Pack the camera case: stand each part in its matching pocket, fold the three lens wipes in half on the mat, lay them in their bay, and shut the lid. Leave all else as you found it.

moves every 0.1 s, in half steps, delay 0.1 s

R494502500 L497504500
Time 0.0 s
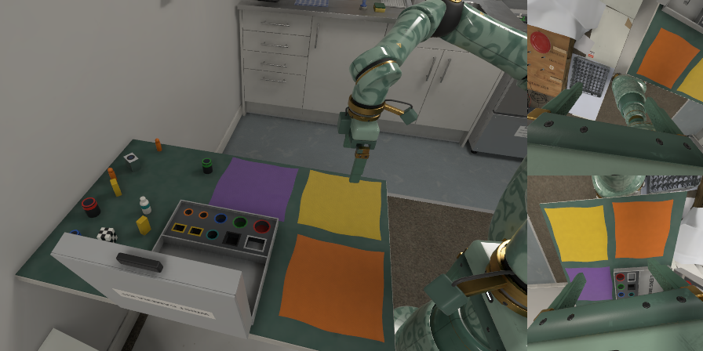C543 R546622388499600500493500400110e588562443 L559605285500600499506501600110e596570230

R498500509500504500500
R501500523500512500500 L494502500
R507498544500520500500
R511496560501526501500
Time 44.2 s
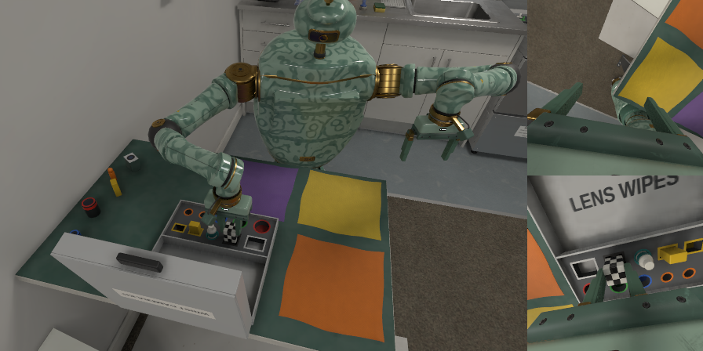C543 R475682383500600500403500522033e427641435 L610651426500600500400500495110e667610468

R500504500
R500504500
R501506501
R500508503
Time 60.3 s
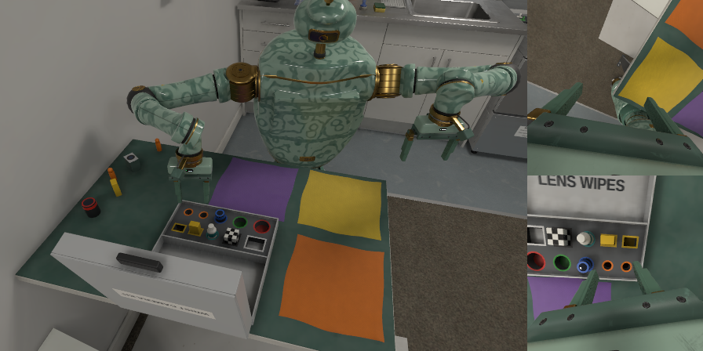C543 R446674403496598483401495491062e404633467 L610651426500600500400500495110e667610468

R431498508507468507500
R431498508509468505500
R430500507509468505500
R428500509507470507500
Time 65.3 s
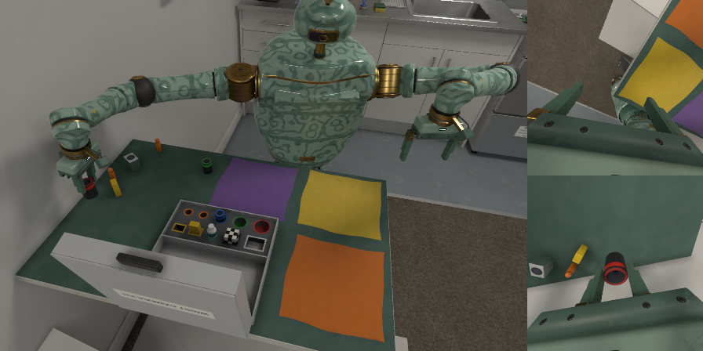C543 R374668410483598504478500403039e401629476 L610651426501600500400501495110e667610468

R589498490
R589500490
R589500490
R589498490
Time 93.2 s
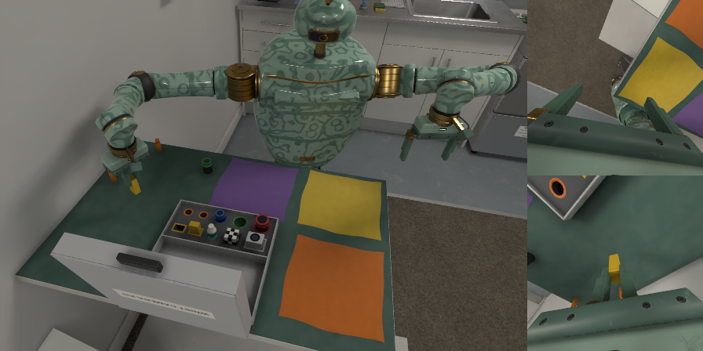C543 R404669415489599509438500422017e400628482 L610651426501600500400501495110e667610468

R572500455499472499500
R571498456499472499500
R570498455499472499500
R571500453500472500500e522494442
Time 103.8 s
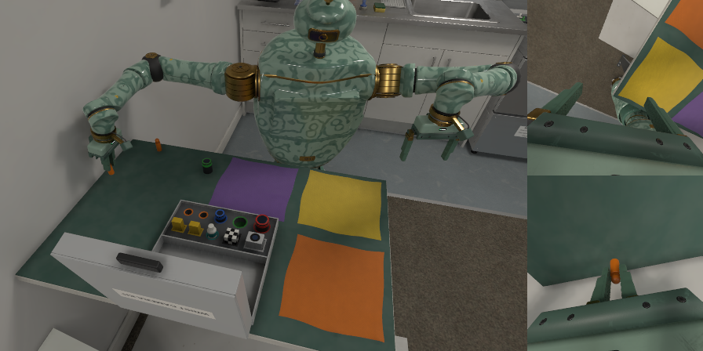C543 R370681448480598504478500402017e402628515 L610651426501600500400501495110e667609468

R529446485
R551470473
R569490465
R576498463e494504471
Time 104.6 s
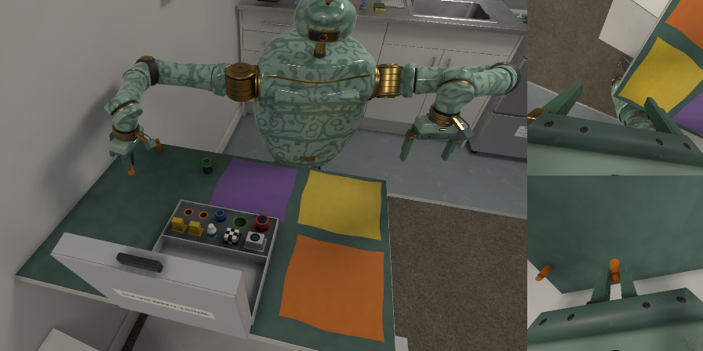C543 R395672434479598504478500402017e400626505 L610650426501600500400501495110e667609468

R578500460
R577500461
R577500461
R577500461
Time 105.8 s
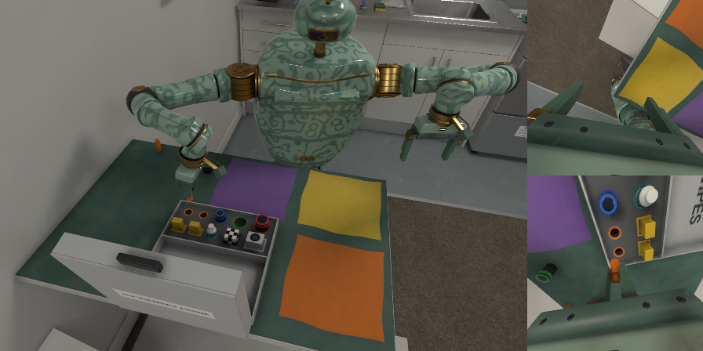C543 R446672408479598505478500403017e407629460 L610651426501600500400501495110e667609468

R538540481
R518546492
R506542500
R499524501
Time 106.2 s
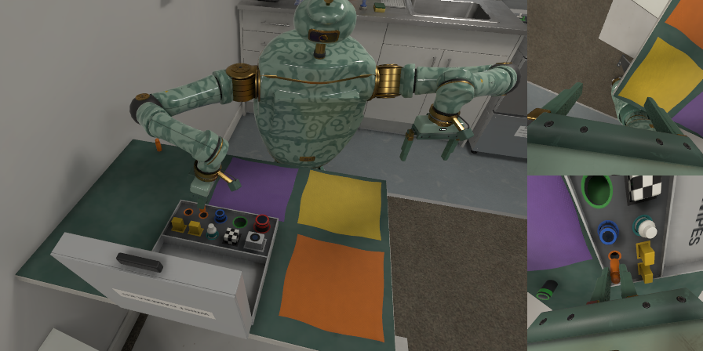C543 R453680405480598505478500402017e412631452 L610651426501600500400501495110e667610468

R499508501
hold
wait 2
R500502500
R499504499
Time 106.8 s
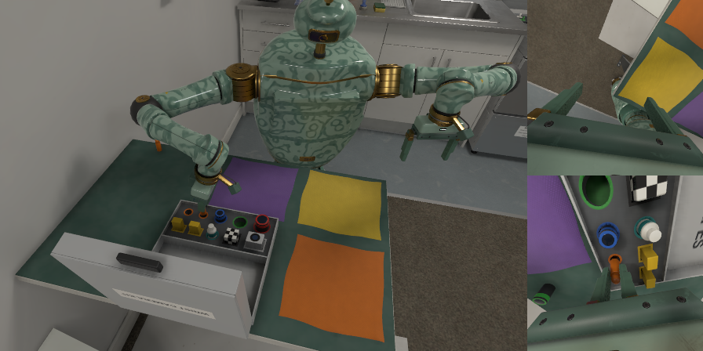C543 R453682405480598505478500402017e411632452 L610651426500600500400500495110e667610468

R499504499
R499504501
R500506503
R500510503
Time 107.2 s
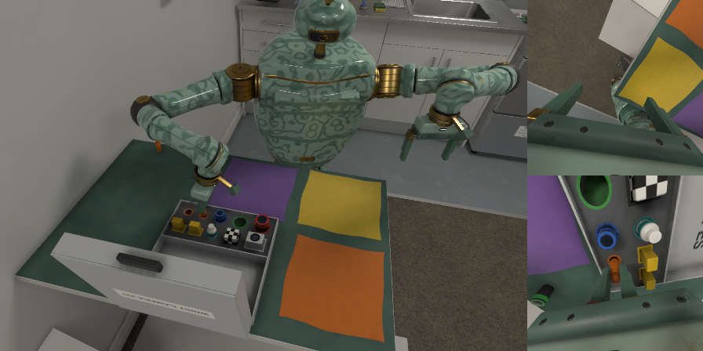C543 R453684404480598505478500402017e412633452 L610651426500600500400500495110e667610468

R500510500
R500510500
R500510500
R499510501
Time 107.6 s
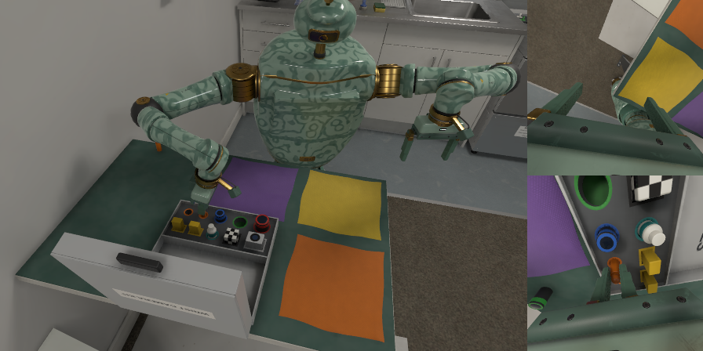C543 R453686404480598505478500402017e412634452 L610651426500600500400500495110e667610468

R500510503
R500510503
R500510500
R500510500
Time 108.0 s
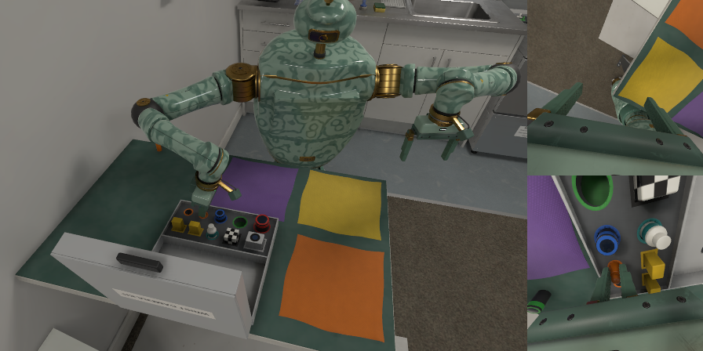C543 R453688405480598505478500402017e411635452 L610651426500600500400500495110e667610468

R500498500
hold
R499500501
hold
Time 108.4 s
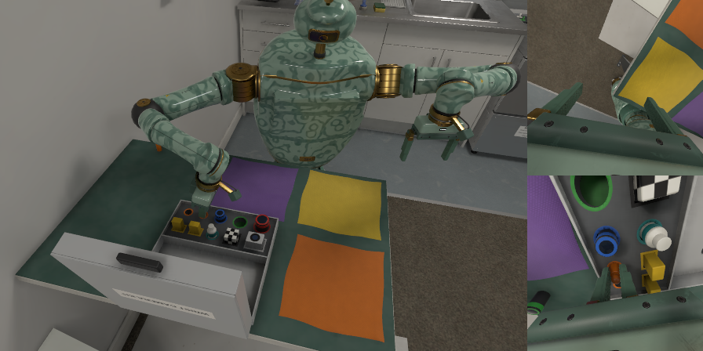C543 R453689404480598505478500402017e412635452 L610651426501600500400501495110e667610468

hold
hold
R500500500500500500510
R500500500500500500507
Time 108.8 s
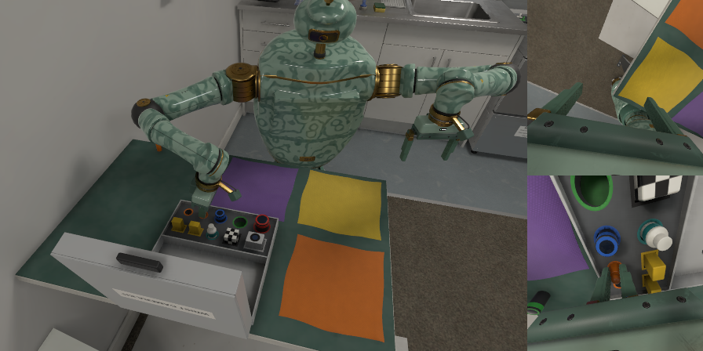C543 R453689404480598505478500402024e412635452 L610651426500600500400500495110e667610468

hold
hold
hold
hold
R499478501
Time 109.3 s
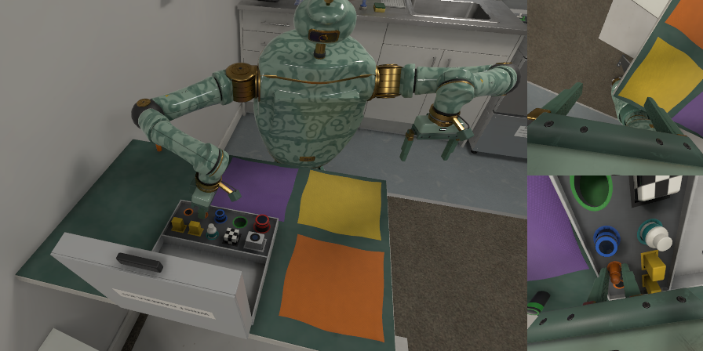C543 R453689404480598505478500402024e412635452 L610651426501600500400501495110e667610468

R500456500
R501434501
R501422501
R500430500
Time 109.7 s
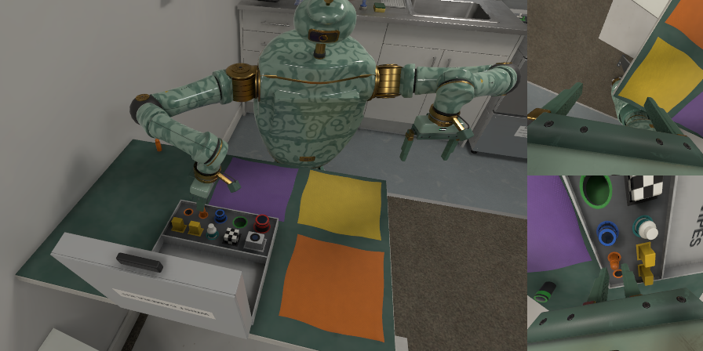C543 R453678405480598504478500402024e411631452 L610651426501600500400501495110e667610468

R500448500501500501500
R500472500
hold
hold
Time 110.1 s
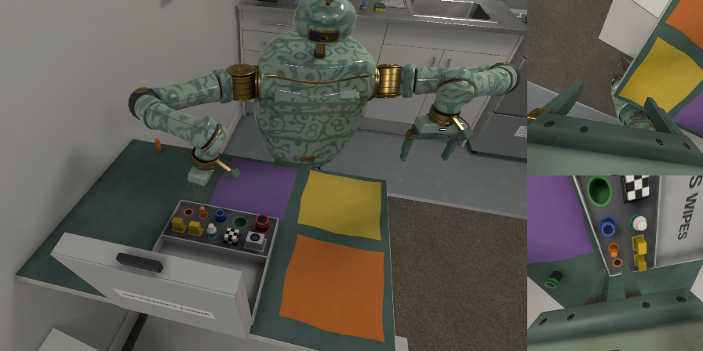C543 R453669404480598505478500402024e412626451 L610651426501600500400501495110e667610468

hold
B500500499
B498500491
B494501476
R497498503 B490501460
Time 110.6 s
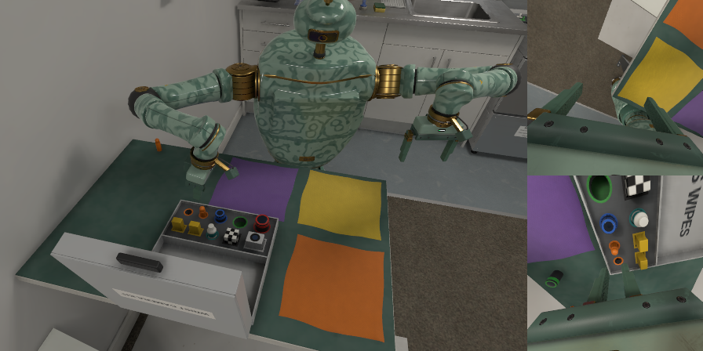C543 R451669407479598506476501403024e411626453 L608651425500600500400500497110e667610467

B487502447
B484502439
B483502434
B484502435
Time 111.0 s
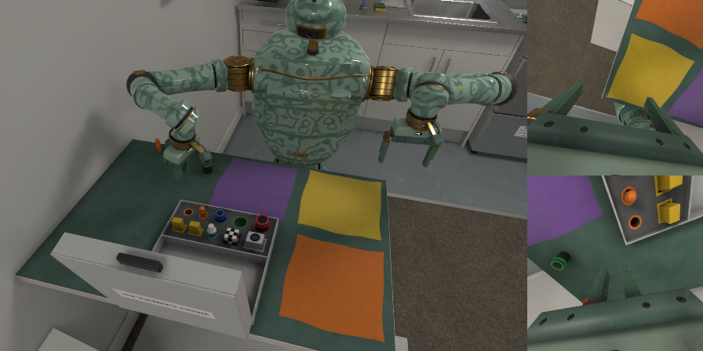C543 R431669432481598509458500409024e400626486 L589651421500600500401500516110e653610450

B485502440
B487502451
B491502464
B495501480
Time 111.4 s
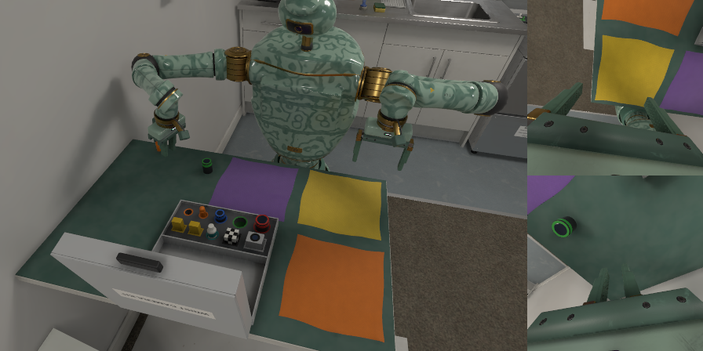C543 R419669453483598512446500416024e397626509 L574651420501600500405501530110e643610440

hold
hold
hold
hold
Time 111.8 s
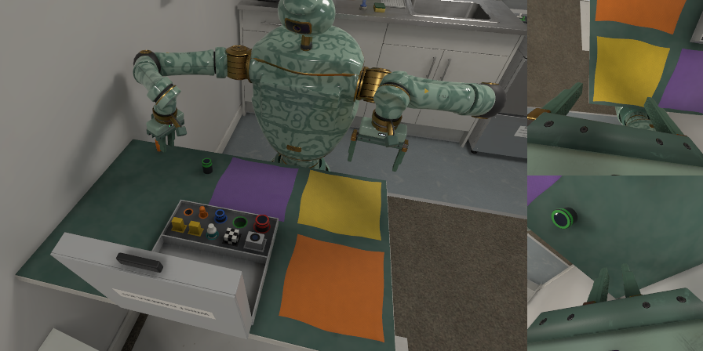C543 R418669456483598512444500417024e397626515 L572651419501600500405501532110e641610438

hold
R500500503500500500516
R492502515499496499500
R483504531497490495500
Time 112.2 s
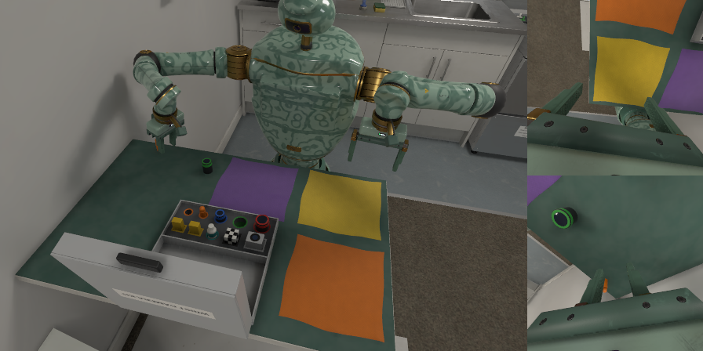C543 R418669457483598512444500417040e397626515 L572651419500600500405500532110e641610438

R472506550495484490500
R464506562496480489500
R462508568496478489500
R462510568495478488500
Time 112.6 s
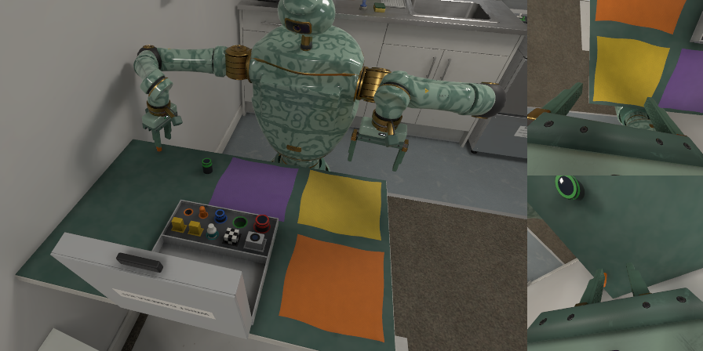C543 R411671468488599507456501410040e395627529 L572651419500600500405500532110e641610438

R462508568495478488500
R462508568495478488500
R464512565494480489500
R468518557495482490500
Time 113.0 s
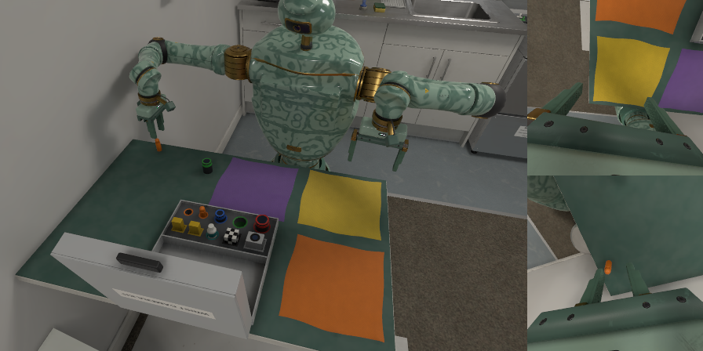C543 R403673482497600501471500404040e398628551 L572651419500600500405500532110e641610438

R481526537500488494500
R492530515
R499520501500500500500
hold
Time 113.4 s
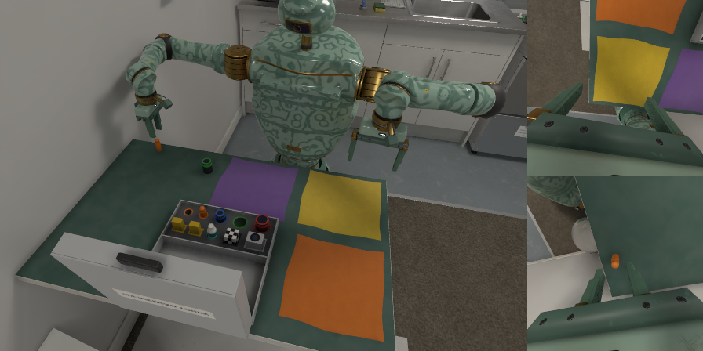C543 R399679489500600500479500402040e401629561 L572651419500600500405500532110e641610438

hold
hold
R500508500
R501518501
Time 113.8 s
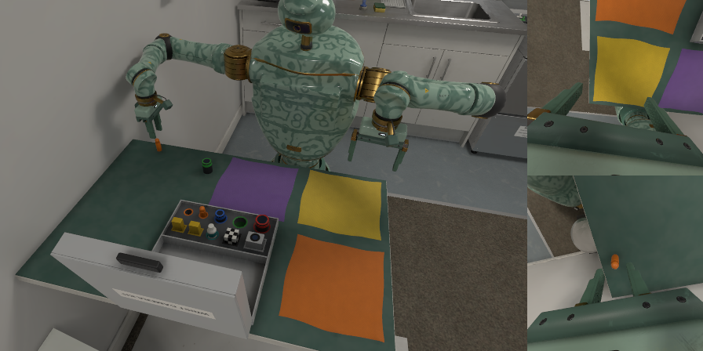C543 R399679489500600500478500402040e401629561 L572651419500600500405501532110e641610438

R500526503
R500532503
R500538503
R499536501
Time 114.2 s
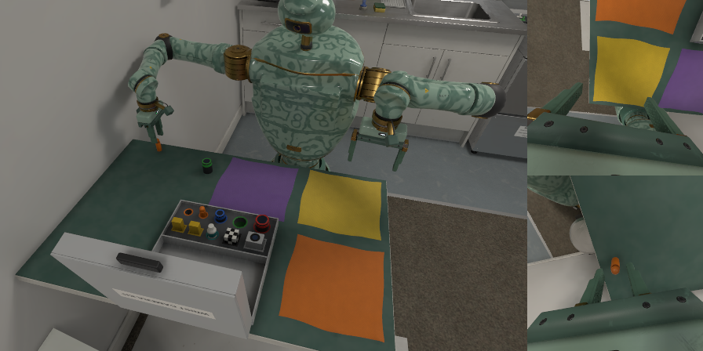C543 R399686489500600500478500402040e401629561 L572651419500600500405501532110e641610438

R499528501
R500520503500502500500
R500510503
hold
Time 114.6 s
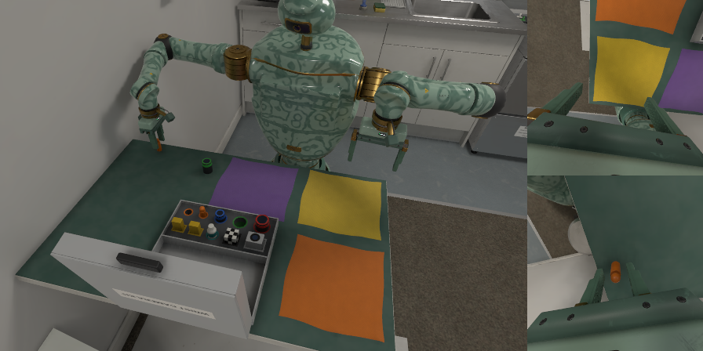C543 R399692489500600500477500403040e401629561 L572651419500600500405501532110e641610438

hold
hold
R500500500499500501460
hold
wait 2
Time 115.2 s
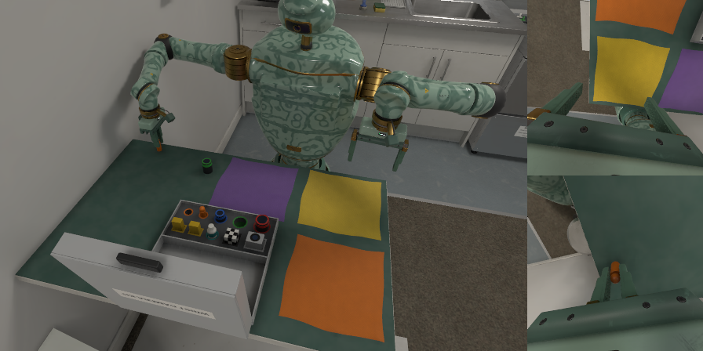C543 R399692489500600500477500403017e401629561 L572651419500600500405501532110e641610438

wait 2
R500480500
R500460500
R501438501e500502500
R501424499e498502493
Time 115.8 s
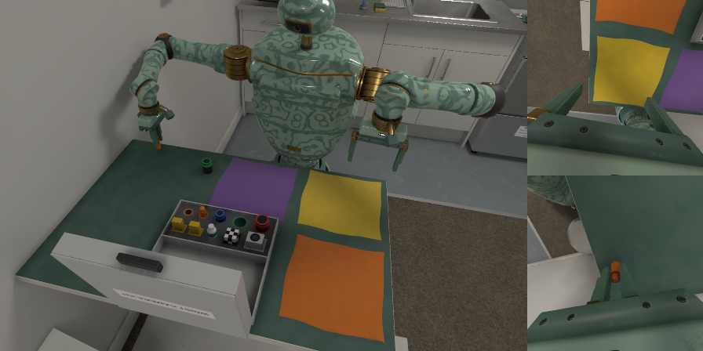C543 R398688489499600499477499403017e402629562 L572651419501600500405501532110e641610438

R508430485
R517448469
R527472449
R536490433
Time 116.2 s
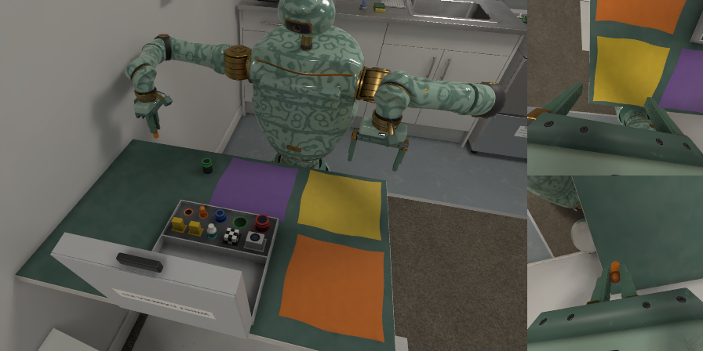C543 R400673486500600499477499403016e400629558 L572651420501600500405501532110e641610438

R541498424
R541500424500500500500
R541500424
R541500424
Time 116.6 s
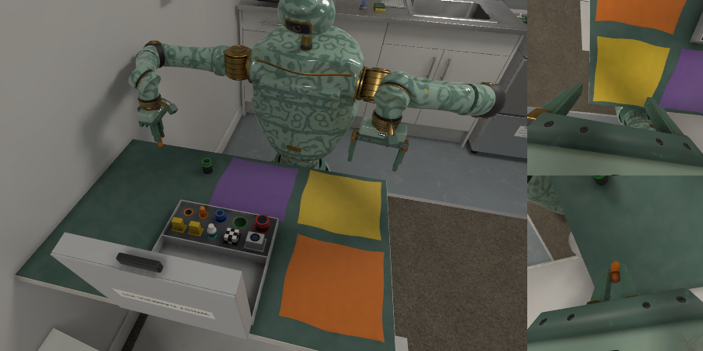C543 R409672470500600501477501403016e396629540 L572651419501600500405501532110e641610438

R539500425
R539500425e505494419
R539498425
R541498424
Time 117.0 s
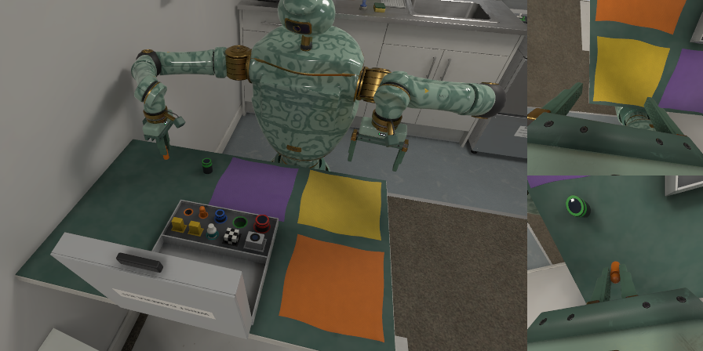C543 R417673454500600501477501403016e396628521 L572651419501600500405501532110e641610438

R539500425
R539500425
R539500425
R541500427
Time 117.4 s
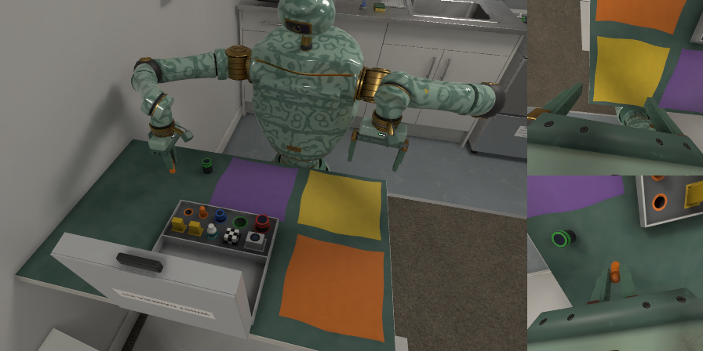C543 R426672437500600501477501403016e400628503 L572651419501600500405501532110e641610438

R541500424
R541498424
R539498425
R537504428
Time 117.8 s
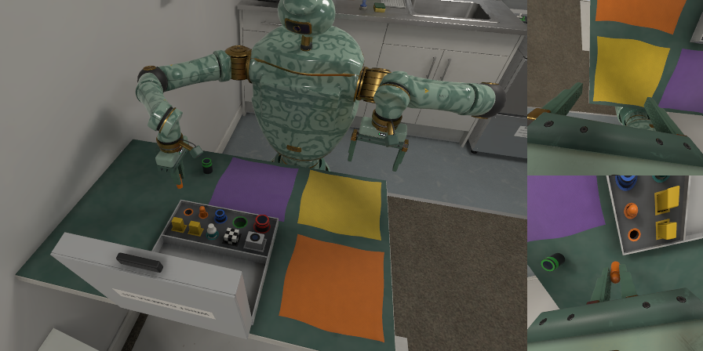C543 R435672420500600501477501403016e409627486 L572651419501600500405501532110e641610438

R528522444
R519540463
R507546483
R501540496
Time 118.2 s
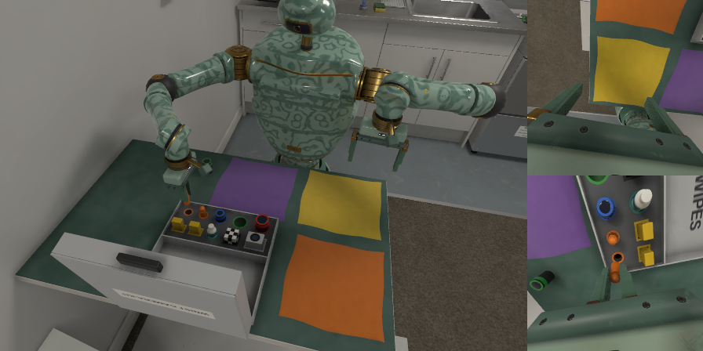C543 R442677408500600501477501403016e418629475 L572651419501600500405501532110e641610438

R499524501
hold
hold
hold
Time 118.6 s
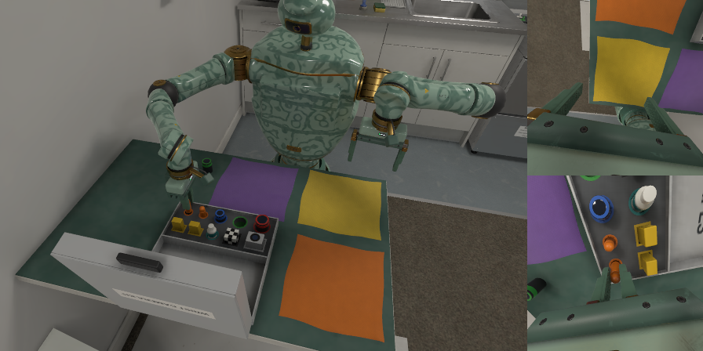C543 R442683407500600500477500403016e418632475 L572651419500600500405500532110e641610438

hold
hold
R500498503
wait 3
R499500501
R497504500
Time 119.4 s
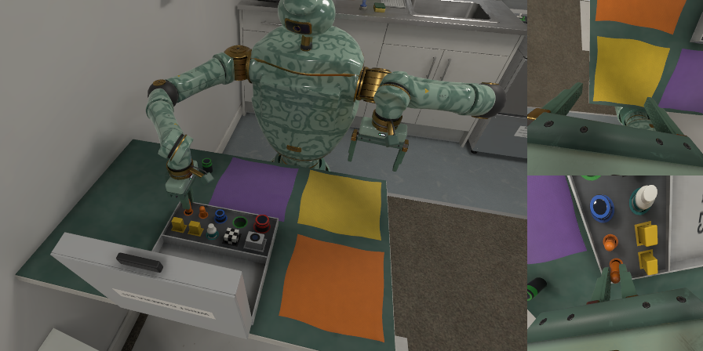C543 R442683407500600500477500403016e418632475 L572651419500600500405500532110e641610438

R497504500
R499502501
R499500501
hold
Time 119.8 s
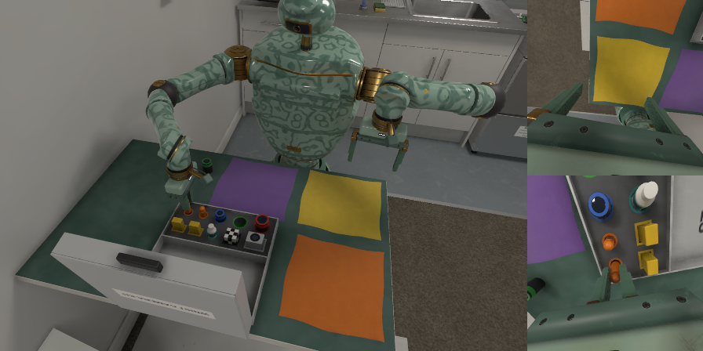C543 R441684407500600500477500403016e418632476 L572651419500600500405500532110e641610438

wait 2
R501500501
hold
R501500501
R501502501
R500506500
R500508500
